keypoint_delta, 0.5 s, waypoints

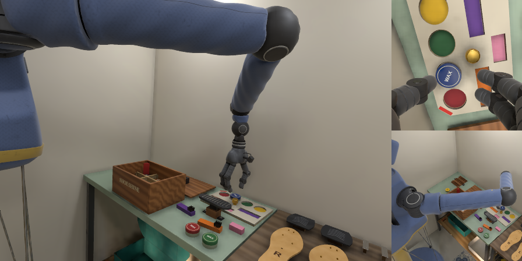R 204 342 906, 0 100 0, -85 0 -53, 57, tips 0 -41 177, 15 39 178, -15 39 178. Base. Camera 421, 1 11 99, 100 -7 0

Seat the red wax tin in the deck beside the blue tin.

R416469371497501512487500511t500500500i500500500m500500500 B500500501
